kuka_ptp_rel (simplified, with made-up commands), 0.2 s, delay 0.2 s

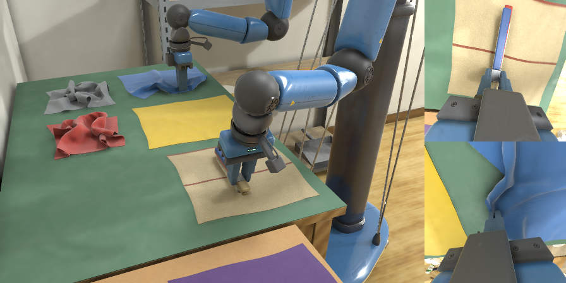R joints 4 -1 108 0 -106 -4, 424 -241 817, 0 0 -100, 0 -100 0, 2. L joints 23 13 92 17 -112 -110, 474 318 838, -2 -31 -95, -100 3 1, 20. Torso joints 687. Base. Camera 762 927 1312, -30 -81 -50, -93 36 -2

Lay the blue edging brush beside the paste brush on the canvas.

R: PTP_REL {A1 0.05, A2 0.00, A3 -0.06, A4 0.04, A5 0.05, A6 -0.04}
R: GRIP(30.3)
L: PTP_REL {A1 -0.03, A2 0.02, A3 0.03, A4 -0.01, A5 -0.04, A6 0.05}
L: GRIP(36.3)
